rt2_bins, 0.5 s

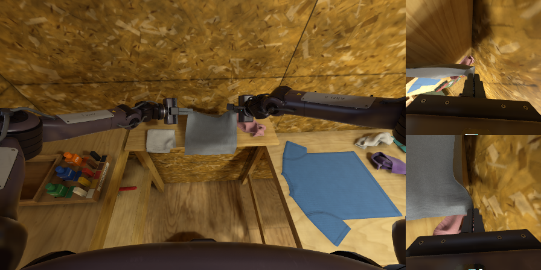R 695 -160 1114, 69 19 -70, 71 3 71, 2. L 680 61 1118, 41 -83 -38, 71 3 70, 2. Base. Head 0 52. Camera 135 0 1635, 62 0 -79, 0 -100 0

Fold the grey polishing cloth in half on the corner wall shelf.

0 128 128 128 128 128 128 255 128 128 128 128 128 128 254 128 128 128 128 128
